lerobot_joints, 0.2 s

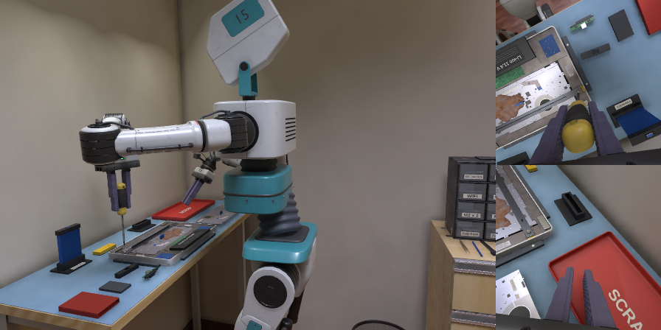R joints 2 44 3 114 -112 78 -33, 460 -275 72, 40 47 -78, 76 -65 0, 16. L joints 86 45 -80 107 -90 98 -137, 440 194 175, 0 0 -100, 32 95 0, 33. Torso joints 379. Base. Camera -278 1112 449, 30 -94 -14, -95 -30 -2
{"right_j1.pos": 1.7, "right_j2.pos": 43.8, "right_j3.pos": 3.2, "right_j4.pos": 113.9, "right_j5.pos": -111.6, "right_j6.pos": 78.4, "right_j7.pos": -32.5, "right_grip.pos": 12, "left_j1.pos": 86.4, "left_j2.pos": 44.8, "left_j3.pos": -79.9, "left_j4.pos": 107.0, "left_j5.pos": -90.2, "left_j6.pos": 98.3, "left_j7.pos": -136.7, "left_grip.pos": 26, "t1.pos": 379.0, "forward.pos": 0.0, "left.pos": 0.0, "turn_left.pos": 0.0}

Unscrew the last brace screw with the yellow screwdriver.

{"right_j1.pos": 1.8, "right_j2.pos": 43.8, "right_j3.pos": 3.2, "right_j4.pos": 113.9, "right_j5.pos": -111.6, "right_j6.pos": 78.4, "right_j7.pos": -32.5, "right_grip.pos": 12, "left_j1.pos": 85.3, "left_j2.pos": 45.1, "left_j3.pos": -80.2, "left_j4.pos": 107.0, "left_j5.pos": -91.1, "left_j6.pos": 97.0, "left_j7.pos": -137.6, "left_grip.pos": 18, "t1.pos": 379.0, "forward.pos": -0.1, "left.pos": 0.1, "turn_left.pos": 0.0}
